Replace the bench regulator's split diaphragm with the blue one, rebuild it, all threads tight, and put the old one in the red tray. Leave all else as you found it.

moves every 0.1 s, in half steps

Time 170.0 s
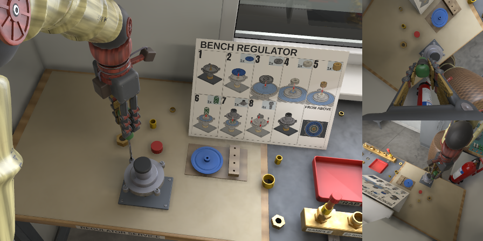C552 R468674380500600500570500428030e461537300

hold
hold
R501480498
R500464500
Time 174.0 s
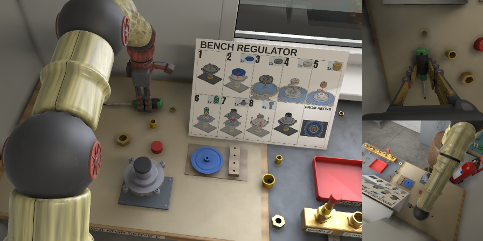C552 R472733446499600501493501400031e466594366

hold
R501498498
R501498498499500498519
hold
R501496498
hold
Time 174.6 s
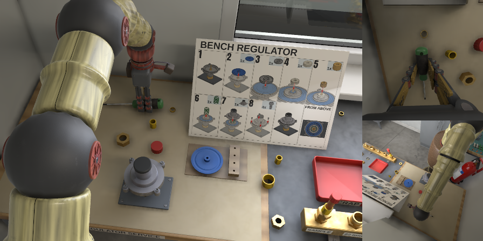C552 R472733446500600500493500400032e466595366

hold
hold
hold
hold
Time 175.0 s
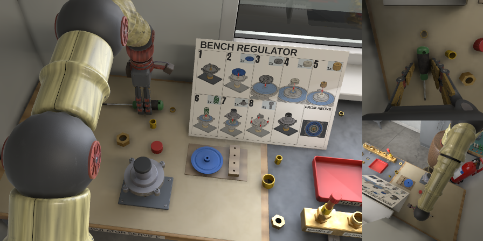C552 R472733446500600500494500400050e466594366

hold
hold
R501476498
R501456498
R501434498
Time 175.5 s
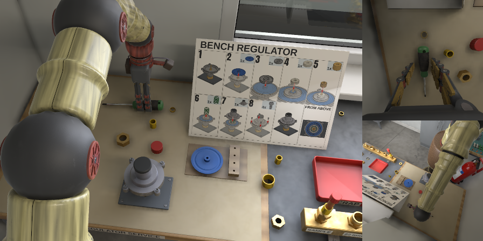C552 R472727446501600500494500400050e466592365

R502430491501504502508
R502434479501512502500
R503448462500522500500
R505460438498536501500
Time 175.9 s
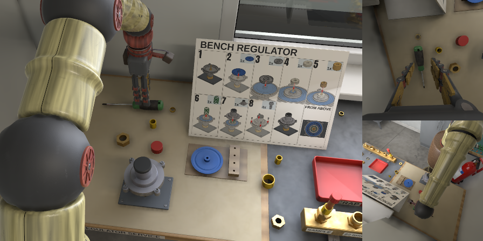C552 R473716441500600501483501402050e465581359

R507466419498548501500
R508466402498556501500
R508464393498562501500
R507462391498564501500
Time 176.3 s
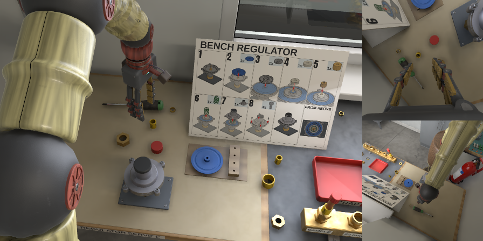C552 R474709421500600501445501417058e466568347

R508462393498566501500
R510464393498566501500
R510464393498564501500
R507464391499564502500
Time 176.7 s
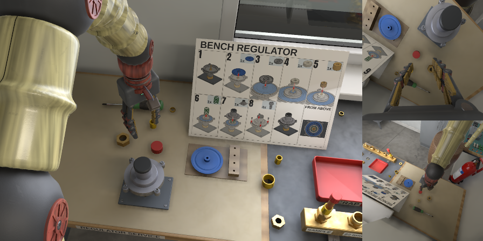C552 R476702399500600501413501450058e466555331

R507462391499564502500
R509464397498560501500
R508466406496556501500
R505472419496548501500
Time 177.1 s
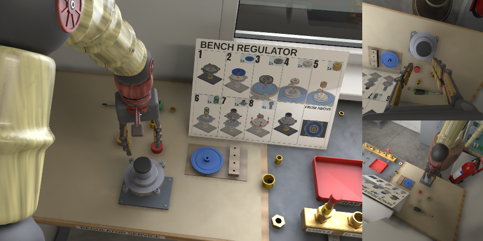C552 R477695379500600501400500490058e466546315

R505478434498540501500
R506488450498530501500
R504496463498522501500
R502504479498512501500
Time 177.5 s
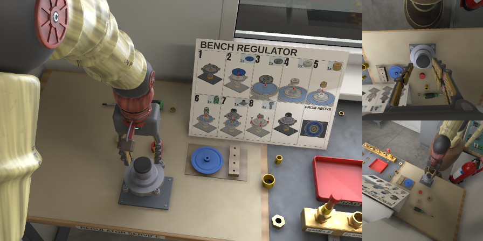C552 R478694369500600501401500510058e465542306

R501508489
R501506496
hold
hold
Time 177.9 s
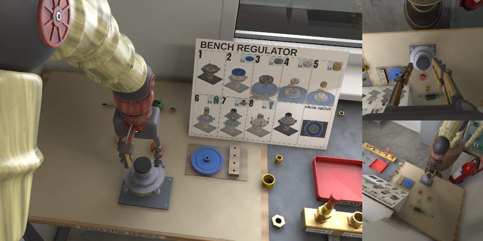C552 R478695369500600500401500511058e465542307

hold
hold
hold
R502498499
hold
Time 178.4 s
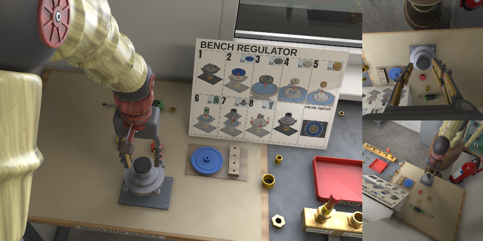C552 R478695369500600500401500511058e465542307

hold
R499510498500502500500
R498524501
R500536500
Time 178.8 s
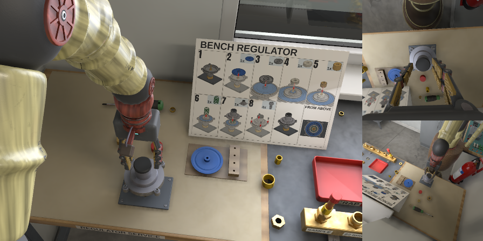C552 R477699369500600500401500512058e466544309

R499536498
R501528498
R501516498
R501506498
